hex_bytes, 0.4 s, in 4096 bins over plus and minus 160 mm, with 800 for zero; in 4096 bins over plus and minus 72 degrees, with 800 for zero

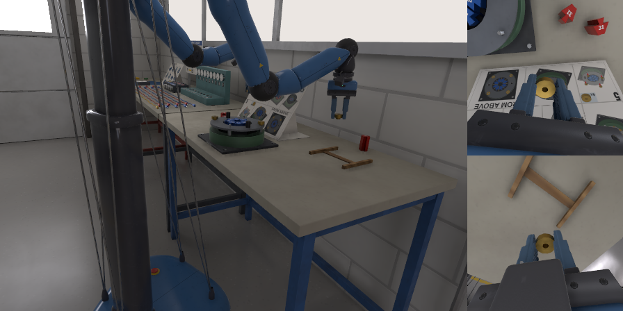R 390 218 1075, 5 100 2, 96 -4 -26, 28. L 87 200 1505, 0 100 0, -22 0 98, 29. Base. Camera 402, 1 34 94, 100 -4 0

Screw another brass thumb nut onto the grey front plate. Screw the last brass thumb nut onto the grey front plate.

8642359538078072B5CE78BA6A690D7FF7FC2BDCE7800800800
